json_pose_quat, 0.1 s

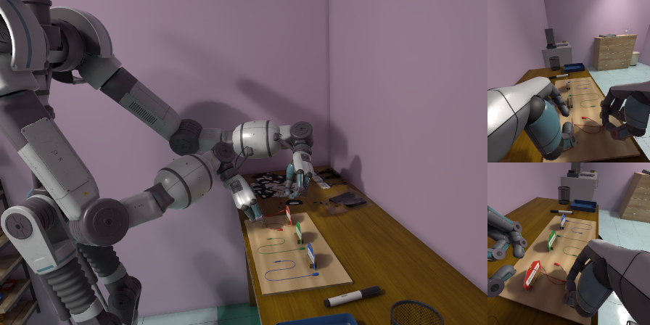R 583 77 30, 42 18 -89, 13 -98 -14, 0, tips 24 50 133, 28 66 135, 9 56 78. L 680 105 86, -39 -27 -88, -35 93 -13, 5, tips 24 -40 133, 27 -76 135, 8 -55 93. Base. Camera 622 -949 535, -8 96 -28, 99 6 -8
{"right": {"position": [0.583, 0.077, 0.030], "rotation": [0.082, -0.970, -0.050, -0.223], "gripper": 0.000, "thumb": [0.024, 0.050, 0.133], "index": [0.028, 0.066, 0.135], "middle": [0.009, 0.056, 0.078]}, "left": {"position": [0.680, 0.105, 0.086], "rotation": [0.224, 0.157, -0.956, 0.104], "gripper": 0.005, "thumb": [0.024, -0.040, 0.133], "index": [0.027, -0.076, 0.135], "middle": [0.008, -0.055, 0.093]}, "base": [0.000, 0.000, 0.000]}

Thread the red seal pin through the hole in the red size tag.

{"right": {"position": [0.564, 0.074, 0.017], "rotation": [0.028, -0.971, -0.072, -0.227], "thumb": [0.025, 0.057, 0.129], "index": [0.029, 0.059, 0.131]}, "left": {"position": [0.664, 0.133, 0.092], "rotation": [0.202, 0.153, -0.965, 0.059], "gripper": 0.004, "thumb": [0.024, -0.041, 0.133]}}
